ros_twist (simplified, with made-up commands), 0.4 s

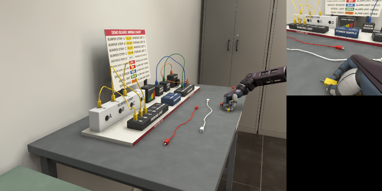R 196 -577 12, 27 55 -79, 88 -48 -3, 2, tips 12 29 105, 13 51 105, 6 36 60, -8 33 53, -18 33 48. Base. Camera 703 549 396, -6 -96 -26, -100 7 -1

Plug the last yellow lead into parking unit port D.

twist: {linear: {x: 0.000, y: 0.000, z: 0.028}, angular: {x: 0.00, y: 0.00, z: 0.00}}
gripper: {position: 0.000}
thumb: {thumb_x: 0.002, thumb_y: 0.010, thumb_z: -0.002}
index: {index_x: 0.001, index_y: -0.011, index_z: -0.002}
middle: {middle_x: 0.000, middle_y: 0.003, middle_z: -0.010}
ring: {ring_x: 0.000, ring_y: 0.002, ring_z: -0.006}
little: {little_x: -0.002, little_y: 0.005, little_z: -0.009}
cmd_vel: {linear: {x: 0.000, y: 0.000}, angular: {z: 0.000}}
